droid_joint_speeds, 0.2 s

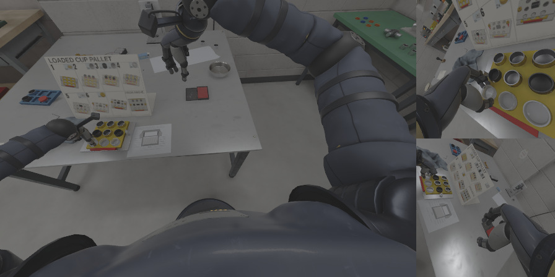R joints 93 26 -71 105 70 -83 46, 525 1 1091, 1 0 -100, 85 52 1, 39, tips 15 19 124, 24 74 125, 6 73 125, -10 40 66, -21 40 59. L joints 58 67 -80 92 37 -61 78, 551 471 783, -4 5 -100, -81 -59 0, 32, tips 14 -21 124, 24 -68 125, 6 -68 125, -10 -43 56, -22 -42 51. Torso joints 661. Base. Camera 117 -13 1356, 50 -10 -86, -19 -98 0

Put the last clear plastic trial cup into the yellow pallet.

[0.00, 0.01, 0.00, 0.00, 0.00, 0.01, -0.01, 0.59, 0.000, 0.000, 0.000, 0.000, 0.000, 0.000, 0.000, 0.000, 0.000, 0.000, 0.000, 0.000, 0.000, 0.000, 0.000, -0.08, 0.09, 0.03, 0.02, 0.04, 0.23, 0.08, 0.82, 0.000, 0.000, 0.000, 0.000, 0.000, 0.000, 0.000, 0.000, 0.000, 0.000, 0.000, 0.000, 0.000, 0.000, 0.000, 0.000, 0.000, 0.000, 0.00]
